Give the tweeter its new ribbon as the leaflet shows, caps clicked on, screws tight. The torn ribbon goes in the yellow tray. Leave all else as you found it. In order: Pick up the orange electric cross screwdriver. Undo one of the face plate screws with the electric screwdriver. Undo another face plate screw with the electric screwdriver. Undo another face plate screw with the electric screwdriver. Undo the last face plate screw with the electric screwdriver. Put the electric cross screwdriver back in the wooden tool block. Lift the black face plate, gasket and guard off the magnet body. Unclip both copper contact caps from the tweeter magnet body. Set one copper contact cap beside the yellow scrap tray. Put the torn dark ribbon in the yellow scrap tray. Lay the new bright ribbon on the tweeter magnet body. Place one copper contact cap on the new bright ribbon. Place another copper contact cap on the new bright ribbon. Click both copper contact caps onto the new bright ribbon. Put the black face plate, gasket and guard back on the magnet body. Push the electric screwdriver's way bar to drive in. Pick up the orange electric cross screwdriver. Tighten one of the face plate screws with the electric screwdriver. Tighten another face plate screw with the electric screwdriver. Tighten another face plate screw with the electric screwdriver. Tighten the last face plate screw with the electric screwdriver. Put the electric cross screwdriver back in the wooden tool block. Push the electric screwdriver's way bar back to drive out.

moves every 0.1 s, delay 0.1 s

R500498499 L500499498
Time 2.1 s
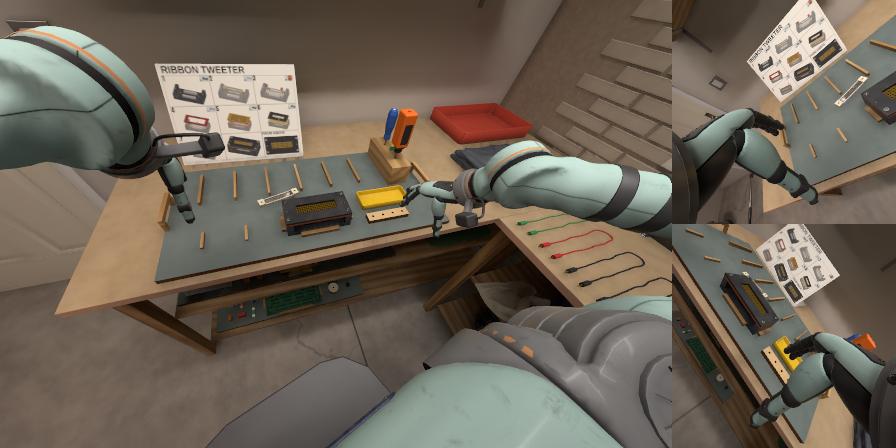C550 R556585330500600500448500585081t513490603i518589604m503590605e630533271 L448561313500600500552500414081t513510603i518411604m503410605e400518249

B505501497
B517503488
B531506478
B543507470
L493502506 B550508465
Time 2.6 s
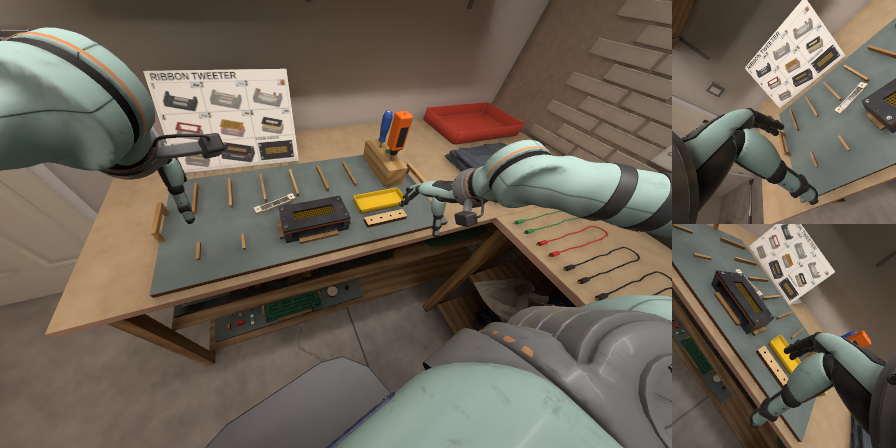C550 R555584331500600500448500585081t513490603i518589604m503590605e629533274 L448560314500600500552500414081t513510603i518411604m503410605e398519251

B551509464
L501498499 B546508467
B536506475
R504497493 B521503486
hold
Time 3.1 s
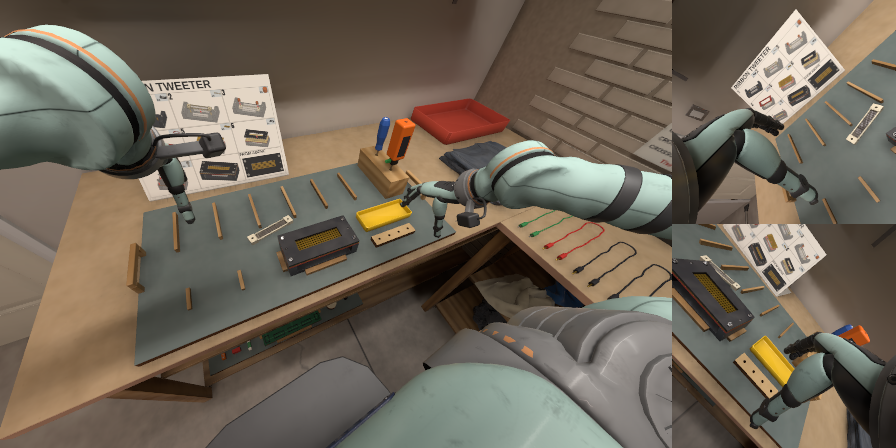C551 R556585329500600499448501585081t513490603i518589604m503590605e633533268 L449561312500600499552499414081t513510603i518411604m503410605e402517246

hold
hold
hold
hold
hold
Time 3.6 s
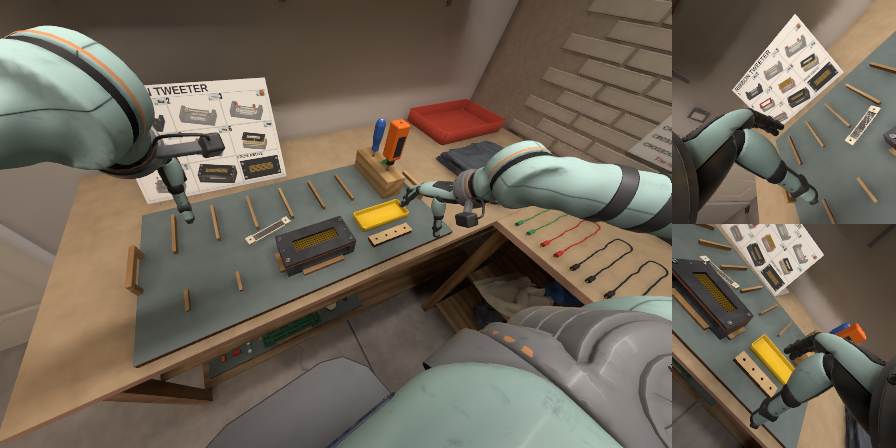C550 R555585330500600500448500585081t513490603i518589604m503590605e630533272 L448561313500600500552500414081t513510603i518411604m503410605e399518249

hold
hold
hold
R500498500
R500498504500501500500
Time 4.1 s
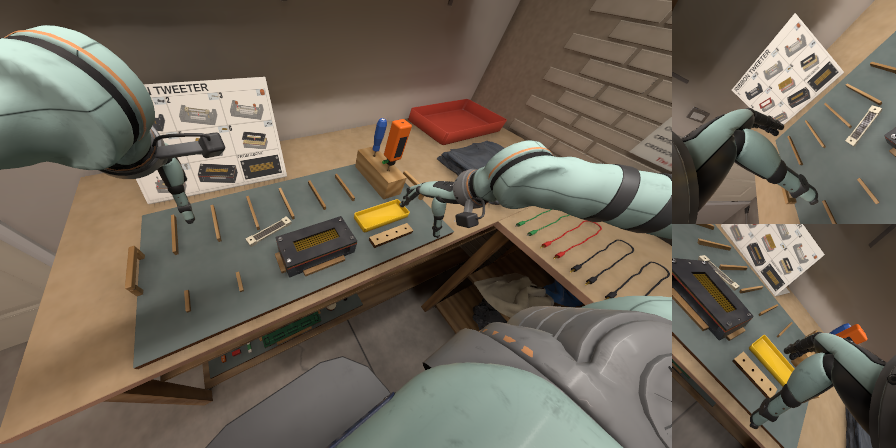C550 R555585330500600500448500585081t513490603i518589604m503590605e630533272 L448561313500600500552500414081t513510603i518411604m503410605e399518249

R502497509501502500500e500507504
R504496514502502501500e500512505
R505495518502503501500e500514508
R507494522502503501500e499517511
R507493526502504502500e498519513
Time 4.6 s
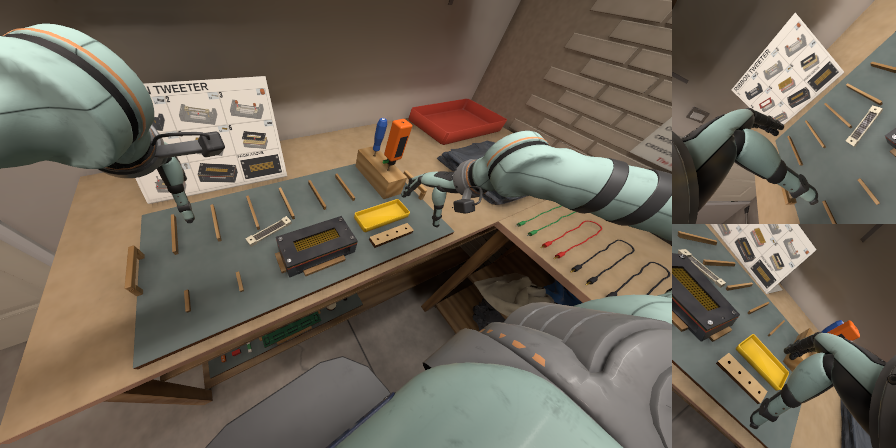C550 R558583339498600502452498588081t513490603i518589604m503590605e630539275 L448561313500600500552500414081t513510603i518411604m503410605e400518249

R507493530502504502500e496519516
R506493532502504502500e494521519
R505493534501504502500e492523523 L499499499
R504492535501503502500e490522525 Le499501501
R502491535e487518526
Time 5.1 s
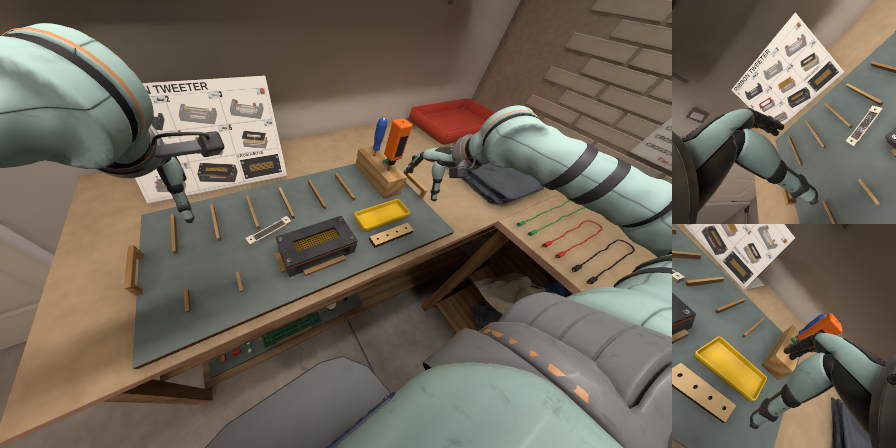C550 R561580358494600503458495591081t513490603i518589604m503590605e627550286 L448561313500600500552500414081t513510603i518411604m503410605e400518248

R500490535500501501500e484517530
R497488534e482514531
R494487533500500500500e480511531
R493484532500499500500e477505533
R492481529500499499500e477501531
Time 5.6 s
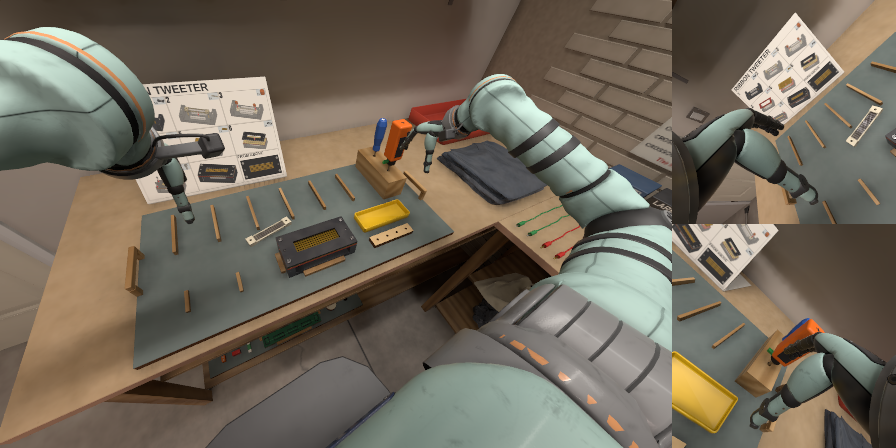C550 R559575378494600501458496591081t513490603i518589604m503589605e616556302 L448561313500600500552500414081t513510603i518411604m503410605e400518248

R491479527500498499500e476497530
R490476525500498499500m500505499e476494527
R491475522500498498500m500506499
R492475518501498498500
R493475514501498498500m500505499
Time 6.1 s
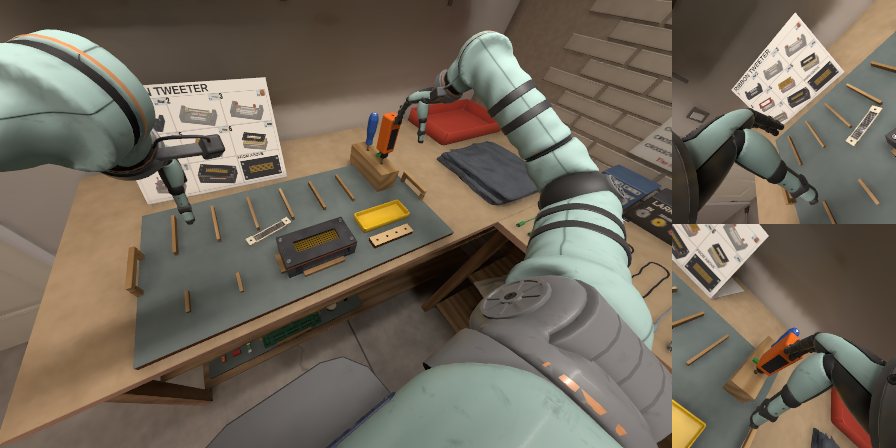C550 R555563391497600499455499589081t513490603i518587605m503589606e604551316 L448561313500600500552500414081t513510603i518411604m503410605e400518248

R494475511501498499500
R496477509501498499500m500500499
R498480506501499498500m500498500e489489508
R498484504e492488506
R499488502501499499500
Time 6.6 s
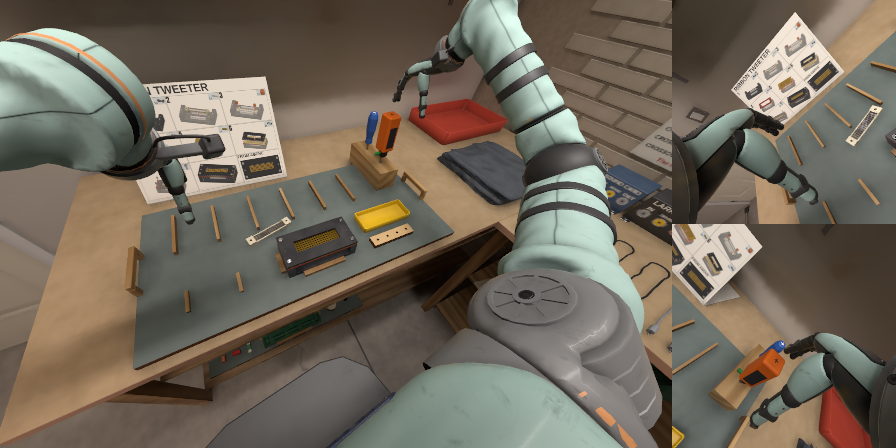C550 R553552396500600499453501588081t513490603i518589604m503590605e597544322 L449561313500600500552500414081t513510603i518411604m503410605e400518248

R499492500
hold
R500497498
hold
R500498498
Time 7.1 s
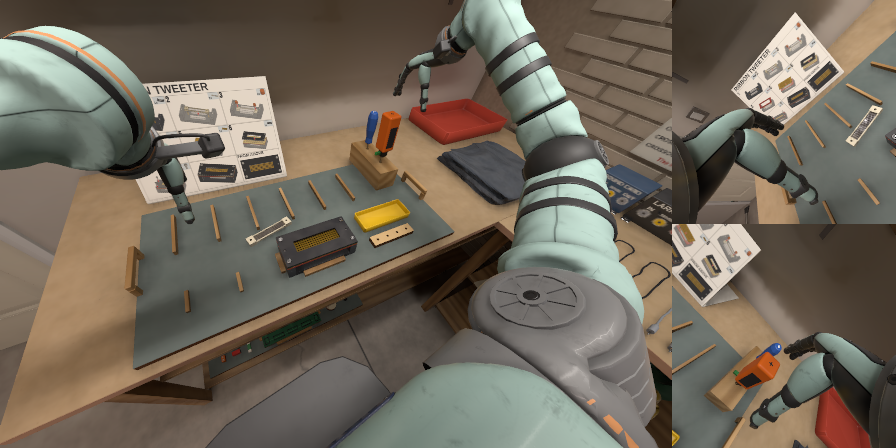C550 R553550397500600500452500588081t513490603i518589604m503590605e596543322 L449561313500600500552500414081t513510603i518411604m503410605e400518248

hold
hold
hold
R499497497
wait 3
Re495508503
Re489517507
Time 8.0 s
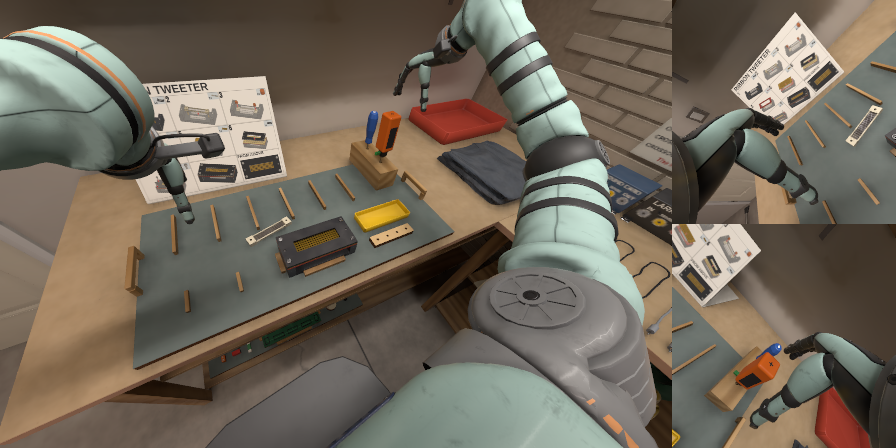C550 R553550397500600500452500588081t513490603i518589604m503590605e596544323 L448561313500600500552500414081t513510603i518411604m503410605e400518248

Re484521510
R499498498e481521511
Re484515508
hold
R500497498
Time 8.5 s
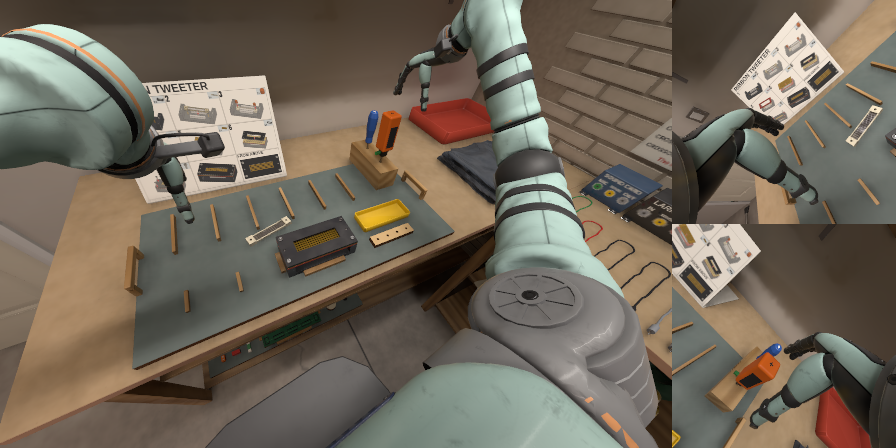C550 R553550396500600500452500588081t513490603i518589604m503590605e590552326 L449561313500600500552500414081t513510603i518411604m503410605e400518248

hold
hold
R494498510500499500500t500501500i500499500m500498500
R489498522500497500500t500504501i500495501m500494500
R487498525501496500500t500505501i500494501
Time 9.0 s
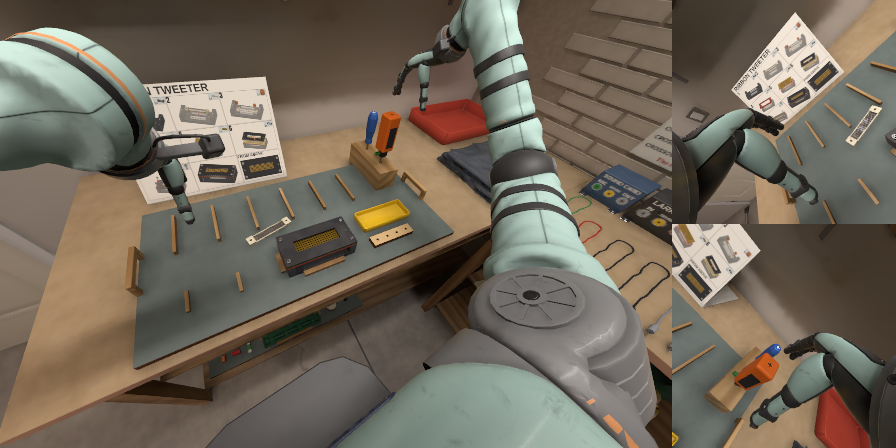C550 R551550400500600499451501587081t513490603i518588605m503589605e584551329 L448561313500600500552500414081t513510603i518411604m503410605e400518248

R488501521501497500500t500507501i500496501m500499500
R493512510501498500500t500516502i500491502m500497501 L500498498
R499525501t500505500i500495500m500494500
R501535498t500506499i500492499m500489500
R500540497t500506499i500493499m500488500
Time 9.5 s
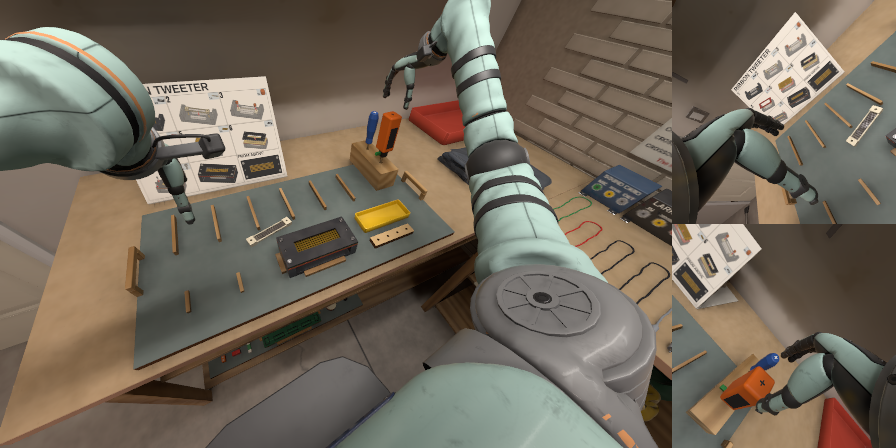C550 R548559408500600500447500585063t513503605i518577606m503581605e581556330 L449561313500600500552500414081t513510603i518411604m503410605e400518248

R500537497t500504500i500499500m500498500e503527494
R500530498t501517499i500491500m500494500
R499522498t500501500i500500499m500499500
R499515498t500510499i500493499m500494499
R499507498t499495500i500501500m500498500
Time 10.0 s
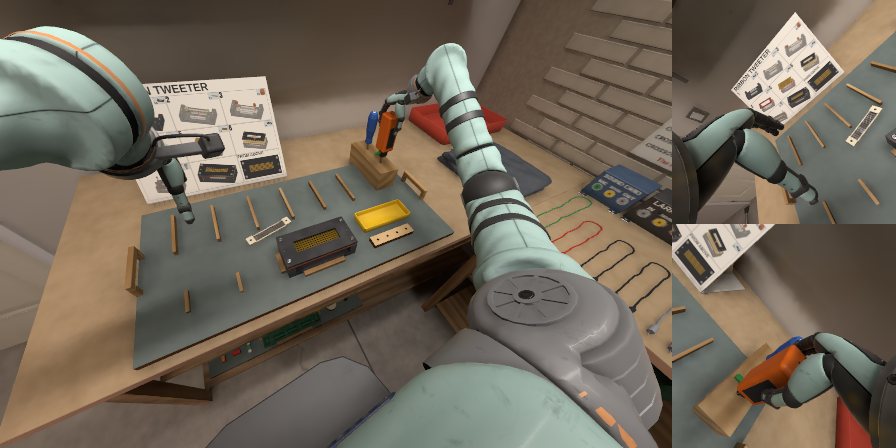C550 R548576407500600500447500585045t513513605i518569605m503571605e583566327 L449561313500600500552500414081t513510603i518411604m503410605e400518248

Rm500499500
Rt500494500
Rt500502500i500497500m500497500
Rt500505500i500495500m500495500
Ri500495500m500495500
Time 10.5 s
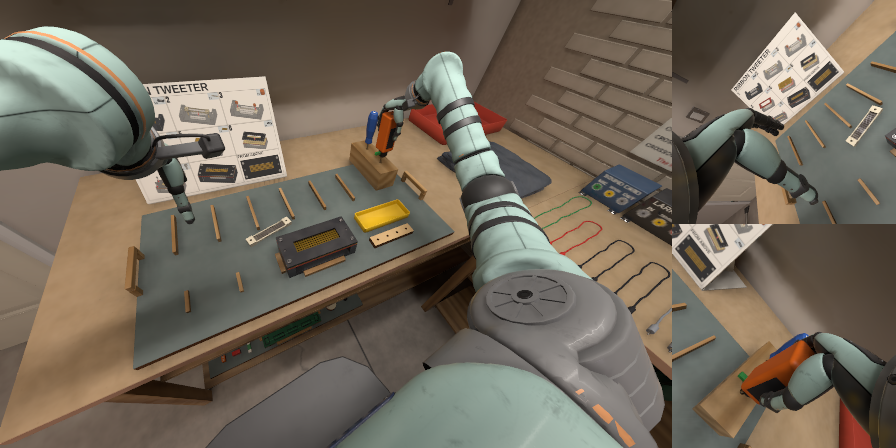C550 R548578407500600500447500585045t513510605i518568605m504568605e583566327 L449561313500600500552500414081t513510603i518411604m503410605e400518248

Rt500505500i500495500m500495500
Rt500499500i500501500m500495500
R500498498t500505500i500497500m500499500
Rt501517497i500490498m500496499
Rt502527493i500483496m500493498
Rt502528492i499482495m500491497
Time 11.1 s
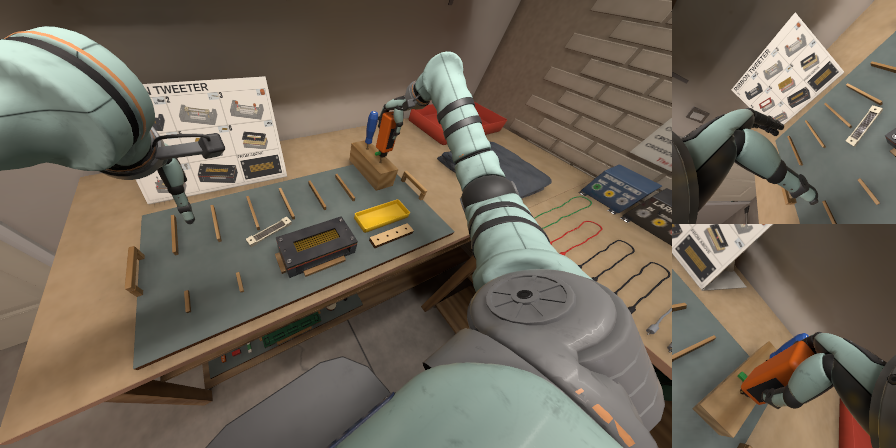C550 R548578407500600500447500585037t513514604i518564605m503564605e583566327 L449561313500600500552500414081t513510603i518411604m503410605e400518248

Rt502529491i499480495m500489497
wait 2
Rt503529491
R500497498
R500492498
R499485498
R499474498
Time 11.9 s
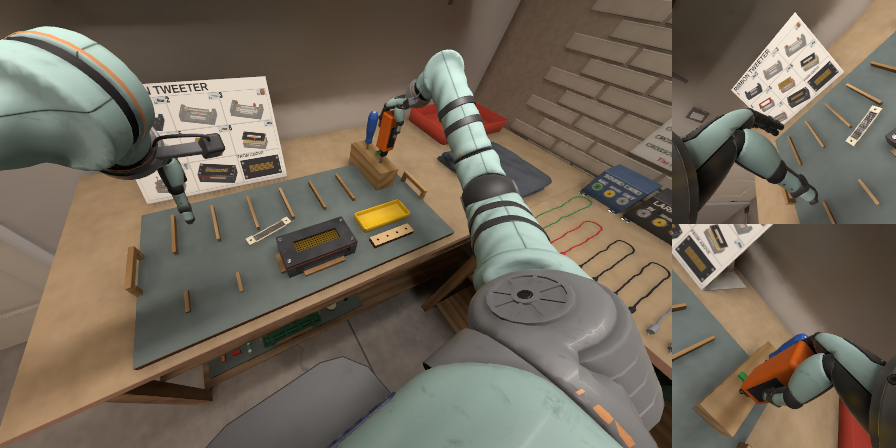C550 R548575407500600500447500585036t513515604i518563605m503563605e582565327 L449561313500600500552500414081t513510603i518411604m503410605e400518248

R499464498
R500459498
R500458499
R499464499
R498473496
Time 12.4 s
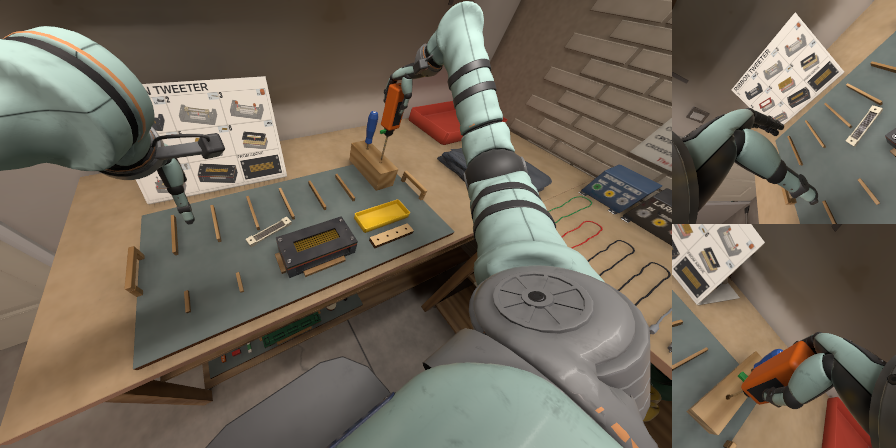C550 R548557408500600500447500585036t513515604i518563605m503563605e579553331 L449561313500600500552500414081t513510603i518411604m503410605e400518248

R492485485501498500500
R485493472501496500500
R480496463501494500500
R476497458501493500500
R475498455500492500500e511511493
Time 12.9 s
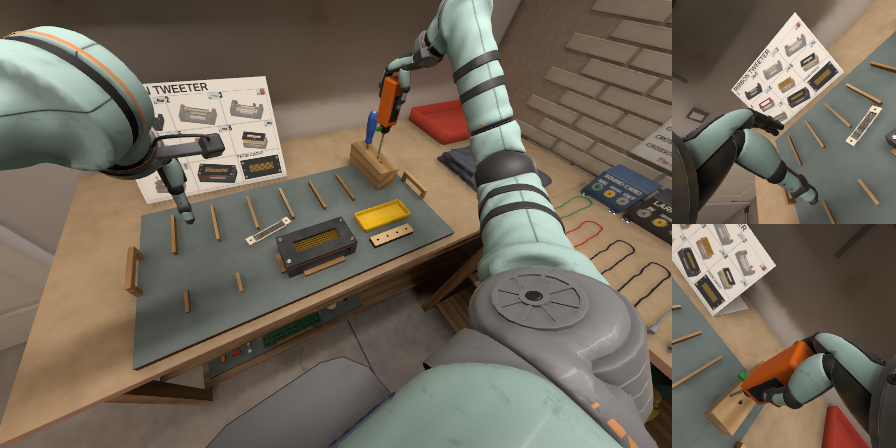C550 R541553396500600502442499581036t513515604i518563605m503563605e584555329 L449561313500600500552500414081t513510603i518411604m503410605e400518248

R475499455499492501500
R476501456499491501500
R477502455499491501500
R478503455499491500500e507505495
R478504455499491500500e504505497
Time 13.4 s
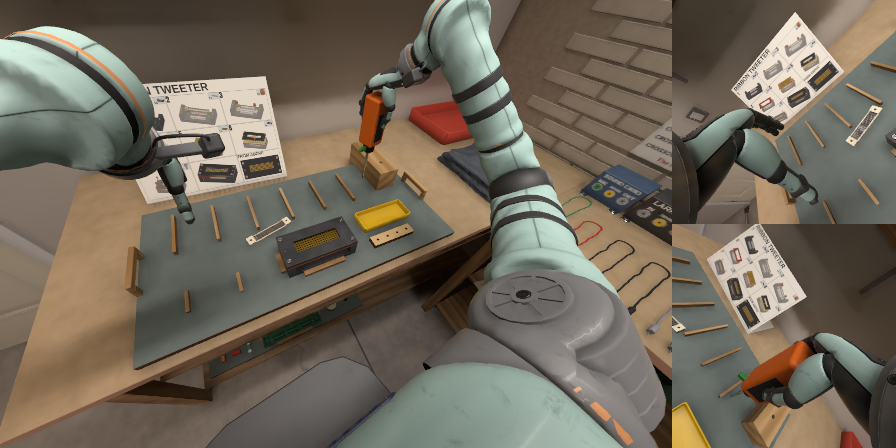C550 R527555370500600503429498570036t513515604i518563605m503563605e592559324 L449561313500600500552500414081t513510603i518411604m503410605e400518248

R477505455499490501500e503504498
R478505455499490500500e501503499
R480504458499491500500
R483505463499492501500
R489509476
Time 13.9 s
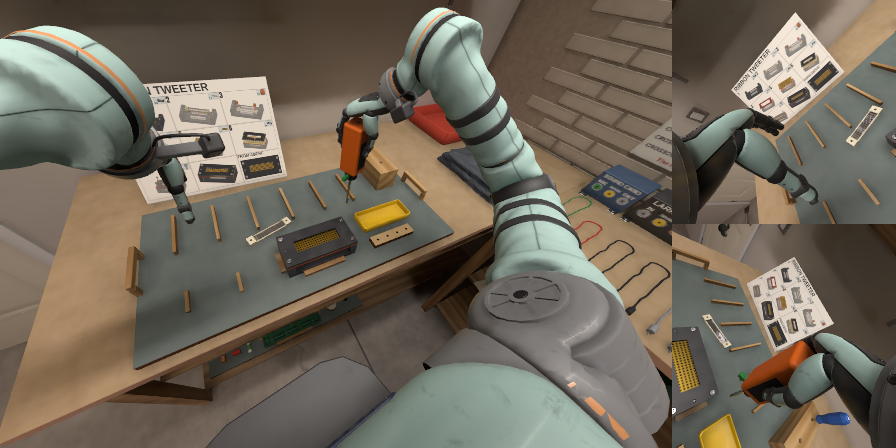C550 R516559348499600503418498557036t513515604i518563605m503563605e593560323 L449561313500600500552500414081t513510603i518411604m503410605e400518248

R495511489499498500500
R498507496
hold
hold
hold
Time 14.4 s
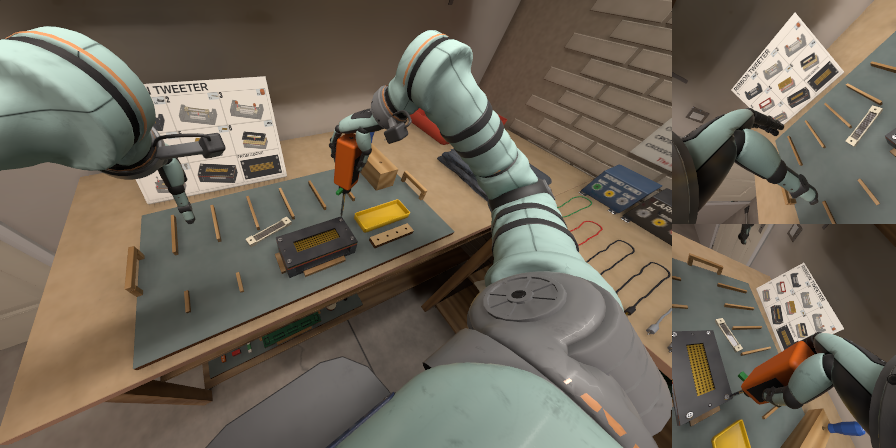C550 R515563345499600502417498556036t513515604i518563605m503563605e593562323 L449561313500600500552500414081t513510603i518411604m503410605e400518248

R500499497499500500500
R500501497
R500502499499500501500e496509500
R500502499
R499502499
R499501498
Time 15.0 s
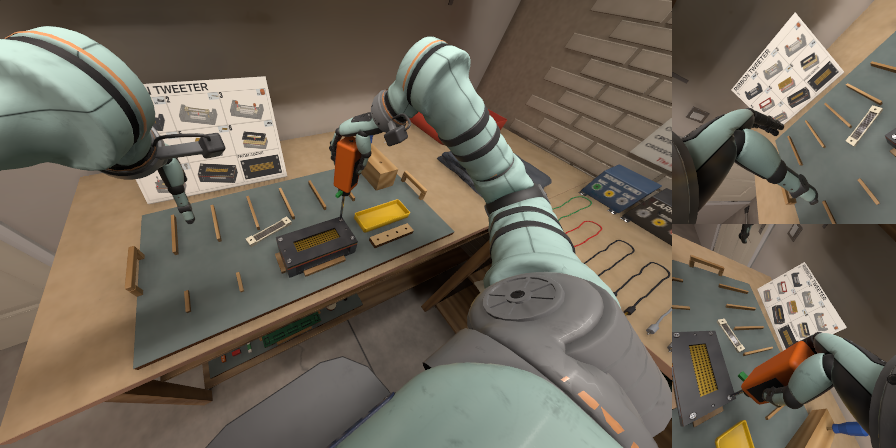C550 R515565345498600500417499556036t513515604i518563605m503563605e593565322 L449561313500600500552500414081t513510603i518411604m503410605e400518248

R500500498
R500500498
hold
hold
hold
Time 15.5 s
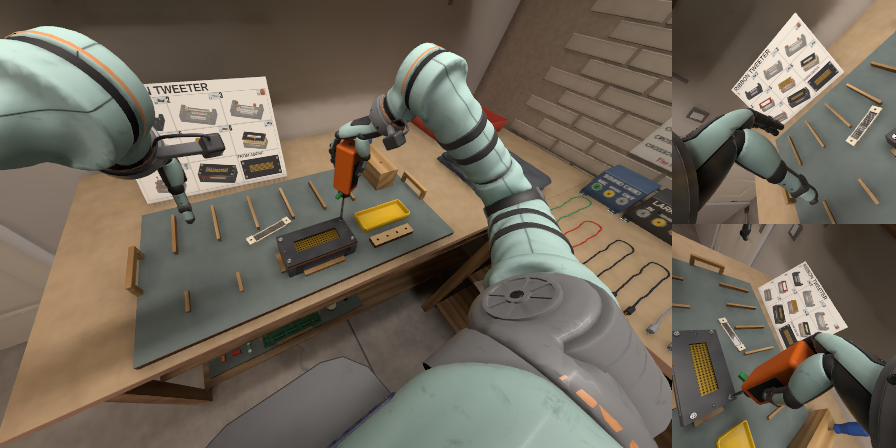C550 R515566345498600500417499556036t513515604i518563605m503563605e593566322 L449561313500600500552500414081t513510603i518411604m503410605e400518249

R500503499
R500506498
R500506498
R500507499
Rt501529491
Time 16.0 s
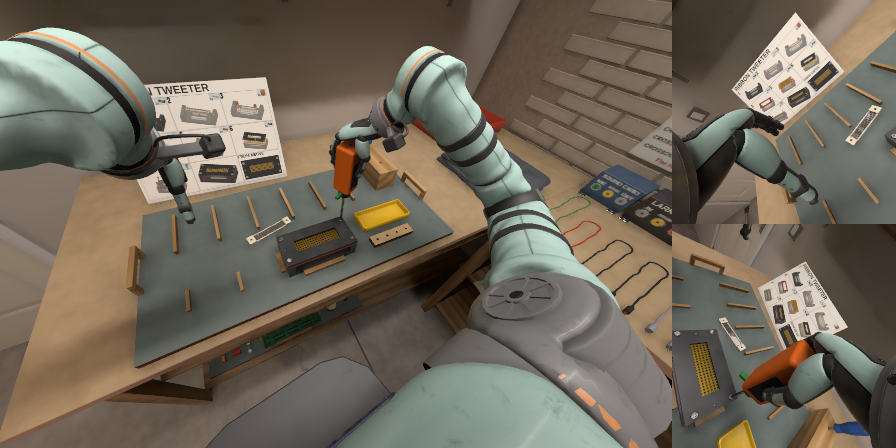C550 R515567346498600501417498556036t513515604i517563605m503563605e593567323 L448561313500600500552500414081t513510603i518411604m503410605e400518249

hold
hold
hold
R500505500
hold
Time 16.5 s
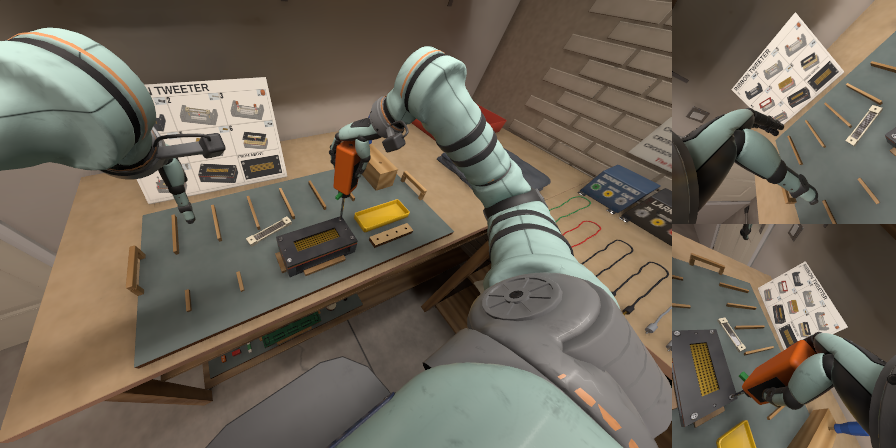C550 R515566346498600500417498556036t513515604i517563605m503563605e593567322 L448561313500600500552500414081t513510603i518411604m503410605e400518249

hold
hold
hold
R500506499
hold
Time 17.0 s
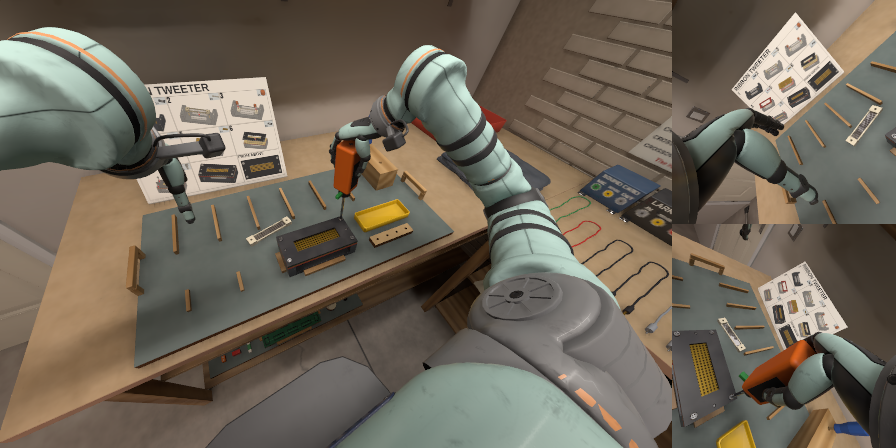C550 R515566346498600500417498556036t513515604i517563605m503563605e593567323 L448561313500600500552500414081t513510603i518411604m503410605e400518249

R500506500
R500506500
hold
R500506500
hold
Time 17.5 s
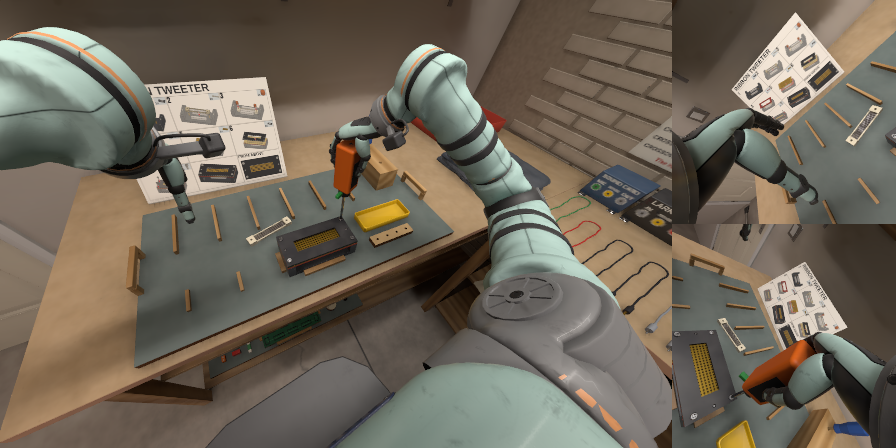C550 R515566346498600500417498556036t513515604i517563605m503563605e593566323 L448561313500600500552500414081t513510603i518411604m503410605e400518249

R500506500
hold
hold
hold
hold
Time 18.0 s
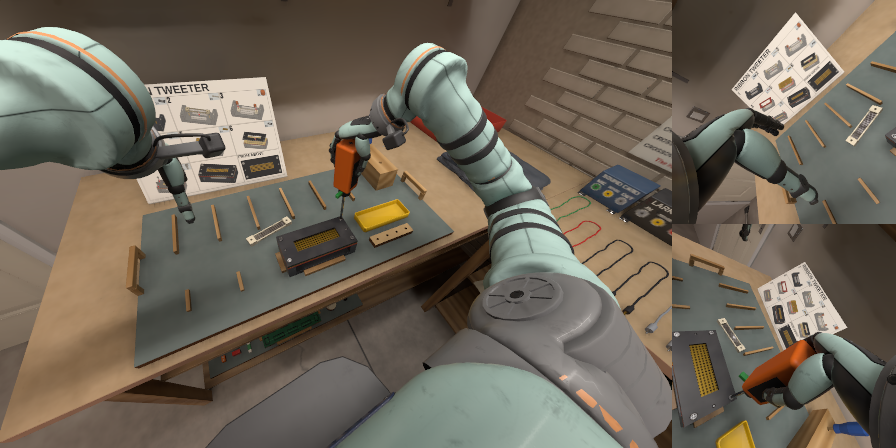C550 R515566346498600500417498556036t513514604i517563605m503563605e593566323 L448561313500600500552500414081t513510603i518411604m503410605e400518249

R500506499
hold
hold
hold
hold
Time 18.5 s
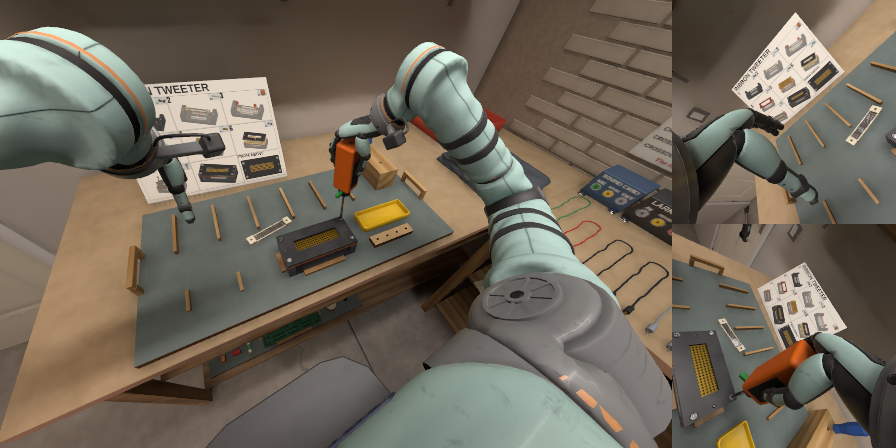C550 R515565346498600501417498556036t512515604i517563605m503563605e593566323 L448561313500600500552500414081t513510603i518411604m503410605e400518249

hold
hold
hold
hold
hold
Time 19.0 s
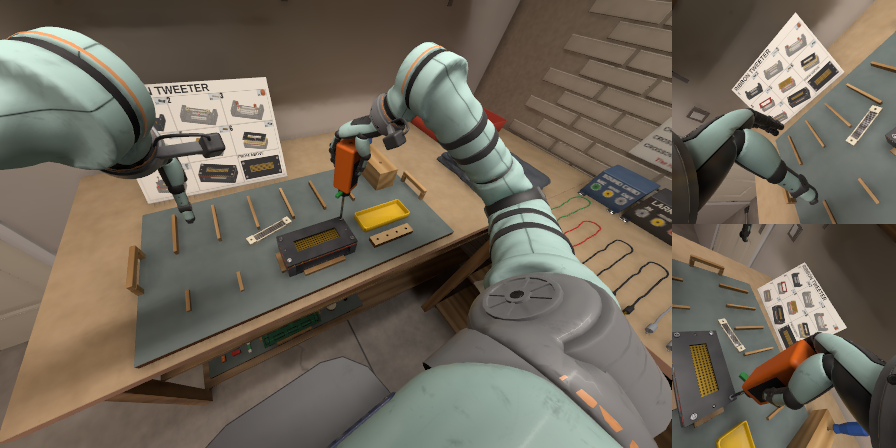C550 R515565346498600501417498556036t512515604i517563605m503563605e593566323 L448561313500600500552500414081t513510603i518411604m503410605e400518249

hold
hold
hold
hold
hold
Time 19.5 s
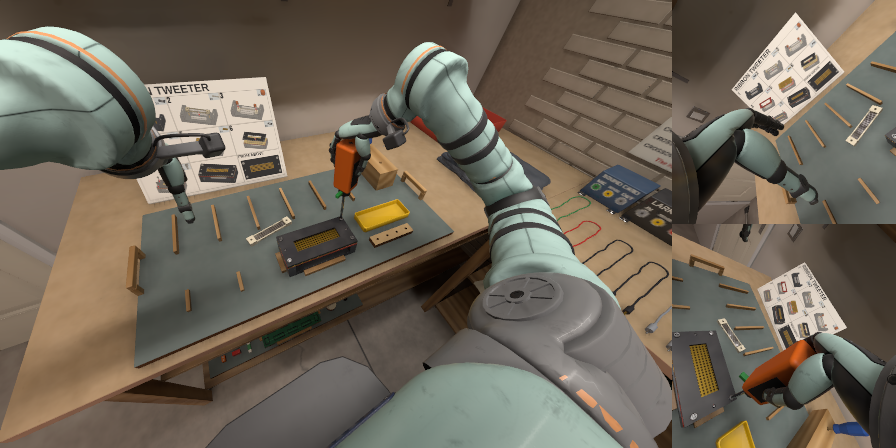C550 R515565346498600501417498556036t512515604i517563605m503563605e593566323 L448561313500600500552500414081t513510603i518411604m503410605e400518249

hold
R500499500
R500491500
R500483500
R501478496501499500500e498487505
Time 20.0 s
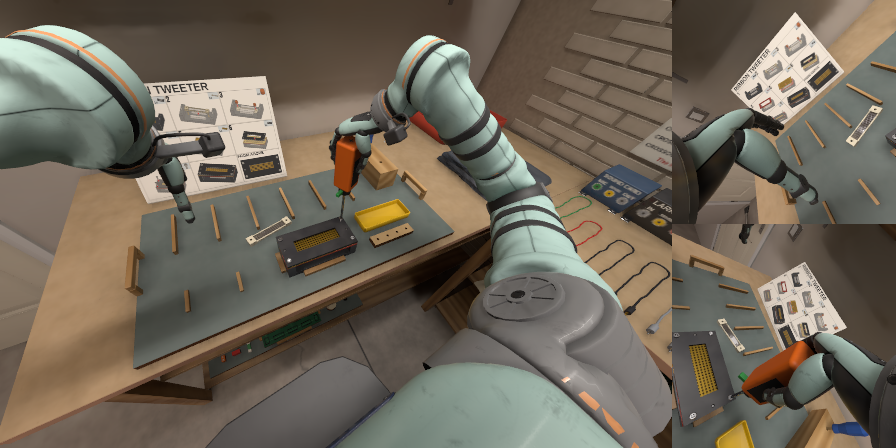C550 R515562345498600500417499556036t512515604i518563605m503563605e593562322 L449561313500600500552500414081t513510603i518411604m503410605e400518248

R504485488501494500500
R507493482500489500500
R510497478500486500500t504529491
R512498476500484500500
R511499476500484499500e505509494
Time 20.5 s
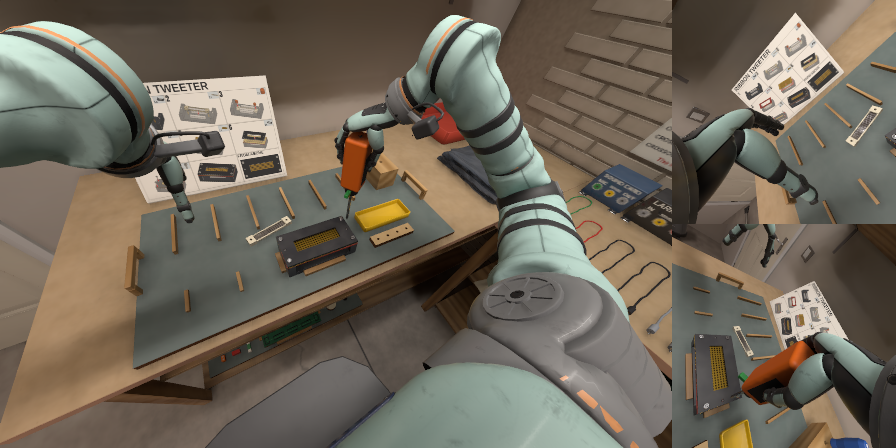C550 R519559336498600501407498538036t513514604i518563605m503563605e597562320 L449560313500600500552500414081t513510603i518411604m503410605e400518248

R509500479500486499500e503509495
R505505486499491500500
R502509493499496500500
R500506497
hold
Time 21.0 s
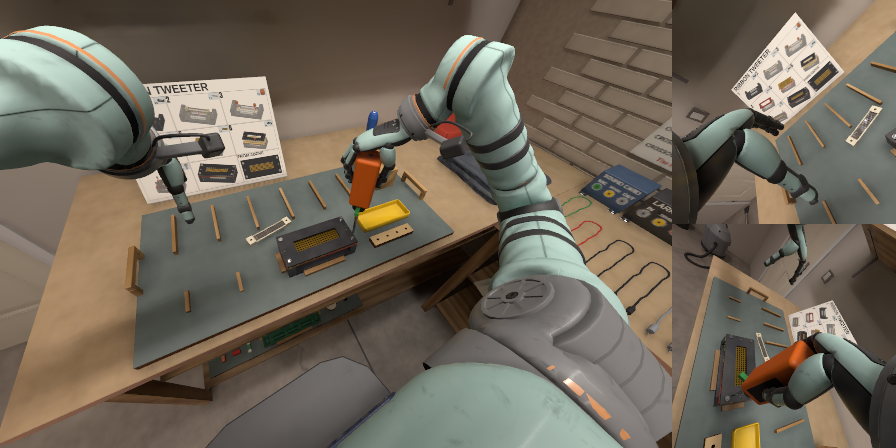C550 R522562331498600500403498524036t513514604i518563605m503563605e598567318 L449561313500600500552500414081t513510603i518411604m503410605e400518248

hold
hold
R500501499500500499500
R500504500
R500503500
R499501499
